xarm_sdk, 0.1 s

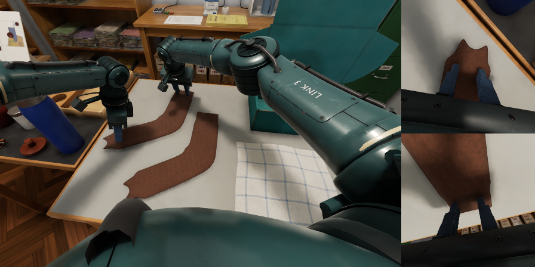R 692 -164 27, 28 -20 -94, 57 82 0, 32. L 541 95 29, 0 26 -96, 100 6 1, 32. Base. Head -20 49. Camera 103 -27 450, 62 -23 -75, -34 -94 0
right.set_servo_cartesian([692.3, -164.5, 27.2, -179.9, 20.0, 145.4])
right.set_gripper_position(249)
left.set_servo_cartesian([540.7, 94.6, 29.5, 179.3, -15.3, 93.5])
left.set_gripper_position(249)
base.move(0.0, 0.0, 0.0)
head.move(-20.1, 48.7)

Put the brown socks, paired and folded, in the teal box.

right.set_servo_cartesian([692.4, -163.8, 21.2, -179.6, 19.9, 145.1])
left.set_servo_cartesian([540.9, 94.7, 23.3, 179.4, -15.3, 93.5])
base.move(-0.1, -0.1, 0.0)
